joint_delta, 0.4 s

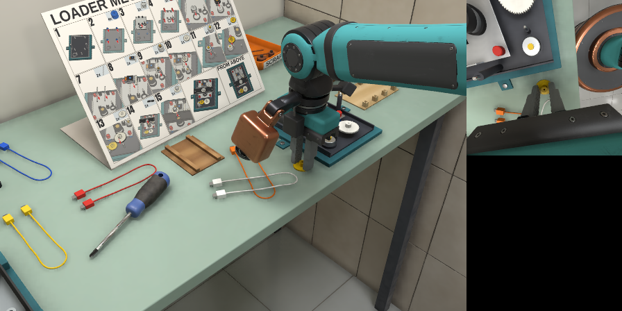R joints -45 -15 124 0 71 -97, 364 299 866, 0 0 -100, -62 -78 0, 19. Base. Camera -414 302 1460, 79 13 -61, 16 -99 0

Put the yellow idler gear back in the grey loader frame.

R501500500500500504481 B500500500
